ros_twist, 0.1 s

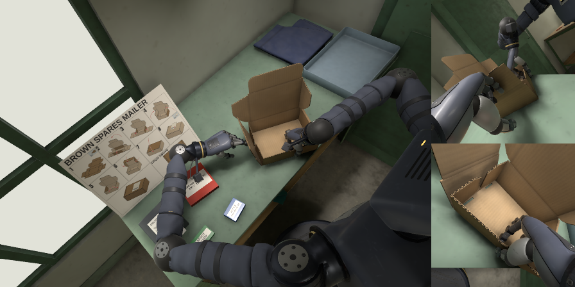R 404 -35 829, -23 1 -97, 97 -4 -23, 37, tips 16 40 124, 22 55 124, 2 129 119, -12 50 121, -28 50 109. L 495 153 878, -7 -60 -79, 9 79 -61, 40, tips 15 -8 124, 15 -83 125, 6 -43 74, -10 -40 66, -21 -39 59. Camera 69 321 1712, 51 -11 -86, -43 -89 -14

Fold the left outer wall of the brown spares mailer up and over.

right_twist: {linear: {x: 0.000, y: 0.000, z: 0.000}, angular: {x: 0.00, y: 0.00, z: 0.00}}
right_gripper: {position: 0.022}
right_thumb: {thumb_x: 0.000, thumb_y: 0.000, thumb_z: 0.000}
right_index: {index_x: 0.000, index_y: 0.000, index_z: 0.000}
right_middle: {middle_x: 0.000, middle_y: 0.000, middle_z: 0.000}
right_ring: {ring_x: 0.000, ring_y: 0.000, ring_z: 0.000}
right_little: {little_x: 0.000, little_y: 0.000, little_z: 0.000}
left_twist: {linear: {x: 0.024, y: -0.037, z: 0.070}, angular: {x: -0.17, y: 0.07, z: -0.09}}
left_gripper: {position: 0.043}
left_thumb: {thumb_x: 0.000, thumb_y: 0.000, thumb_z: 0.000}
left_index: {index_x: 0.000, index_y: 0.000, index_z: 0.000}
left_middle: {middle_x: 0.000, middle_y: 0.000, middle_z: 0.000}
left_ring: {ring_x: 0.000, ring_y: 0.000, ring_z: 0.000}
left_little: {little_x: 0.000, little_y: 0.000, little_z: 0.000}
